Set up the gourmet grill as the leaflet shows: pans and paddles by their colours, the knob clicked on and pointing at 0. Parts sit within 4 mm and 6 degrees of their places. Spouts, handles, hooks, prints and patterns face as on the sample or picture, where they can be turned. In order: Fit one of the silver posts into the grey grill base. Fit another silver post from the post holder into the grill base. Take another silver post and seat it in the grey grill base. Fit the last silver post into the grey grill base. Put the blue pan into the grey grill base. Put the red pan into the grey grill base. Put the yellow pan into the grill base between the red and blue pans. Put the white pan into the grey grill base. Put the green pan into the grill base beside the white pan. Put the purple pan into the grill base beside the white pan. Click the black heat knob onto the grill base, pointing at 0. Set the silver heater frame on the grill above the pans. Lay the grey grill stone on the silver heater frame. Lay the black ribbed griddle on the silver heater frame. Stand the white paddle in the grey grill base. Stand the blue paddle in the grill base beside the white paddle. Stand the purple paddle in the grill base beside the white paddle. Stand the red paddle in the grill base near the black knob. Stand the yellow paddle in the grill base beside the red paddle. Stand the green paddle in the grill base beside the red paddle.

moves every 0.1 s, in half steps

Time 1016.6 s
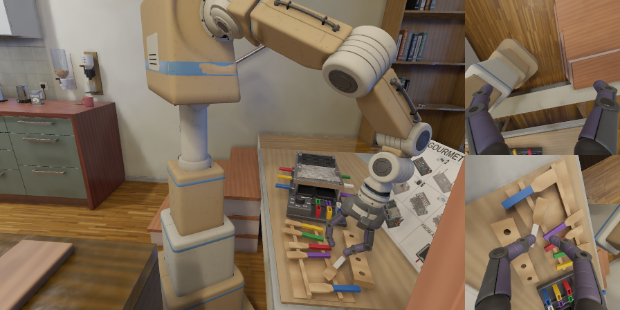C521 R573610375474596509420474554021t500481646i500518646e555501364 L444586572500600500526499596126t500590636i500410637e410479599

R492510487508536499500
R494508491508530499500
R495506494506520499500
hold
hold
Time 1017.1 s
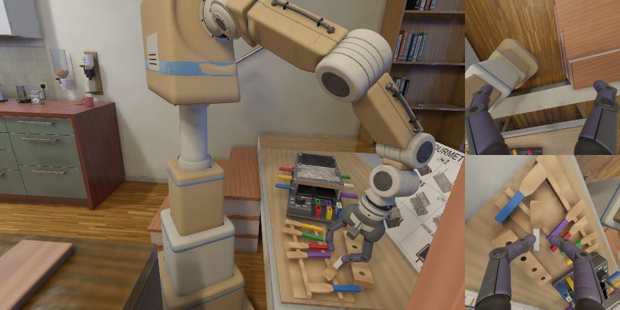C521 R572612373477596519434471569021t500481646i500518646e552502361 L444586572500600501526499596126t500590636i500410637e410480599

R500508500500502497500
R500522500
R497532500
R497534500500500500500
R498528499
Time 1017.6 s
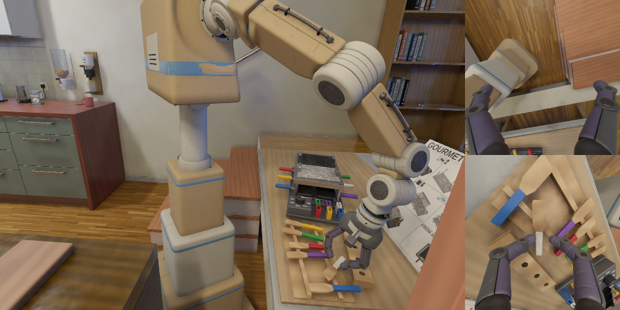C521 R572619373478596519435471570021t500481646i500518646e553507365 L444586572500600501526499596126t500590636i500410637e410480599

R498518499t500504500i500496500
R497508500
R497504500t500504500i500496500
Rt500504500i500496500
Rt500504500i500496500
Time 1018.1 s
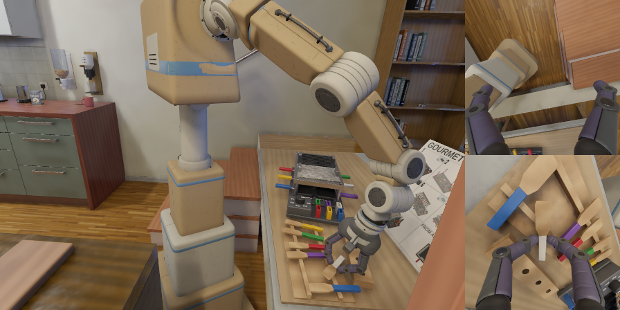C521 R572622373478596519435471570012t500485646i500514646e553510368 L444586572500600501526499596126t500590636i500410637e410479599

Rt500501500i500499500
Rt500508496i500486494
R498496499t500517492i500474487
R498484499500502500500t500520490i500470483
R497472500500506497500t500520489i500470482
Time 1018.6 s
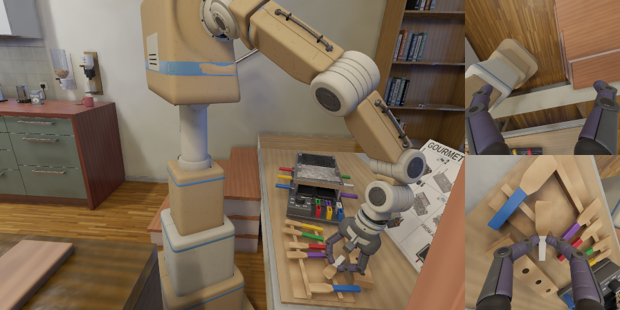C521 R572621373478596519435471570007t500488645i500512646e553509367 L444586572500600501526499596126t500590636i500410637e410480599

R494470498498518493500t500521489i500469482
R490474497496530489500i500470483e473456442
R484478495494536488500t500521489i500469482
R481482496496536489500
R479486494494536488500
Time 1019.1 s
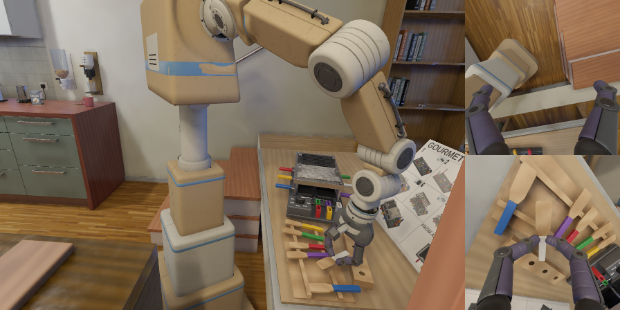C521 R570615373491598519453480586007t500488645i500512646e546499354 L444585572500600501526499596126t500590636i500410637e410480599

R478492493494534488500
R475496494494534488500
R475498494491536488500
R476500495490536490500
R476502495490536490500
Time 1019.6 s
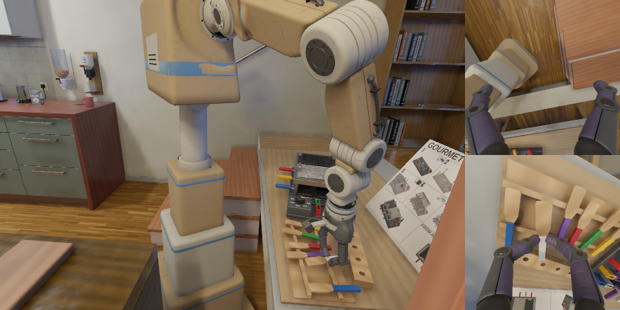C521 R565614371506599511481490598007t500488645i500512646e541494348 L444586572500600501526499596126t500590636i500410637e410480599

R479508494492536491500
R482514497490534493500
R488514499489530494500
R496512499491526496500
R496508499495514496500
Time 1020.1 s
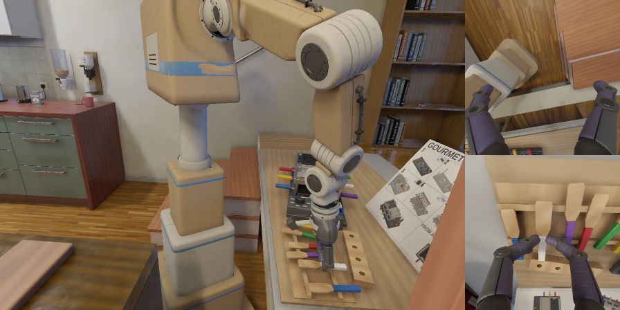C521 R562618370514599500510499600007t500488645i500512646e540497349 L444586572500600501526499596126t500590636i500410637e410480599

R496502499
R497498500500500500500
hold
hold
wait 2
R496498499
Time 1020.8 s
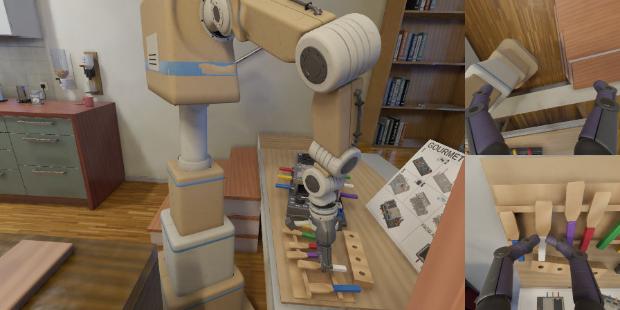C521 R561618370515599499512500599007t500488645i500512646e540498349 L444586572500600501526499596126t500590636i500410637e410480599

hold
R497498498
hold
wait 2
R497504500
R497510500
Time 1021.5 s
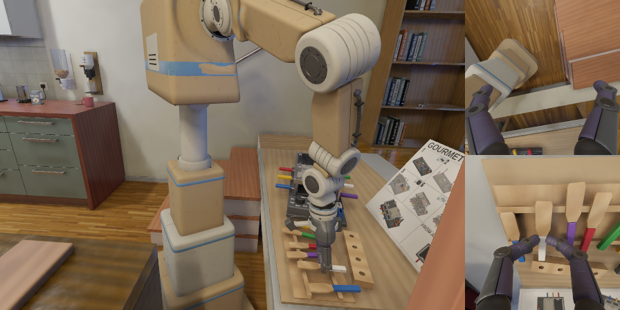C521 R561619370515599499512500599007t500488645i500512646e540498349 L444586572500600501526499596126t500590636i500410637e410480599

R498510499
R498506499t500516493i500475488
R498504499t500506498i500491497
Rt500499500i500501500
Rt500497500i500503500
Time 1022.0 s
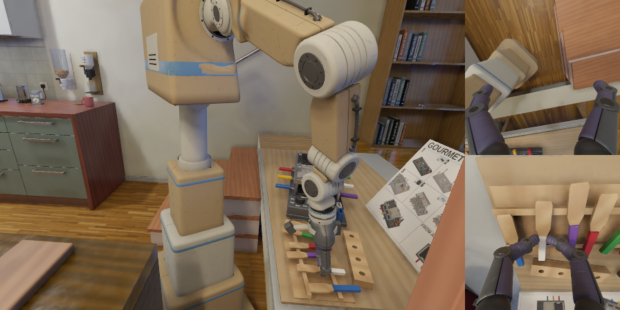C521 R561621370515599499512500599009t500487645i500513646e540500350 L444586572500600500526499596126t500590636i500410637e410480599

Rt500496500i500503500
hold
Ri500502500
R497496500t500498500i500502500
R497480500i500502500
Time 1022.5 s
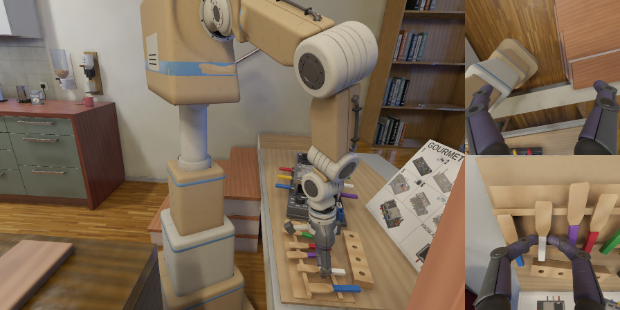C521 R561621370515599499512500599018t500482645i500517646e540500350 L444586572500600501526499596126t500590636i500410637e410480599

R498466499500498500500
R500472500498484499500i500501500
R500484500500470497500t500499500i500501500
R498490499501462498500
R497492498501460498500
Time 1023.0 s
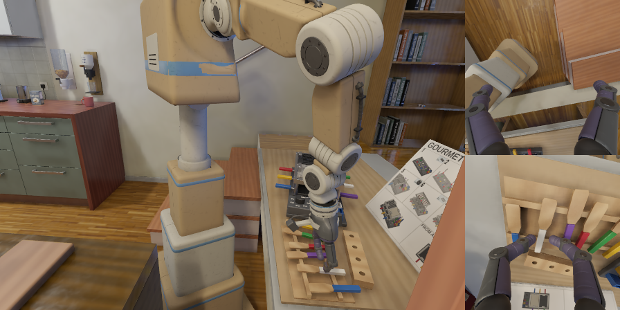C521 R561616370516599502490500600021t500481646i500518646e539495347 L444586572500600500526499596126t500590636i500410637e410480599

R501492498500460497500
R501492498500460497500
R501494498501460498500
R501494498501460498500
R504494498501460498500
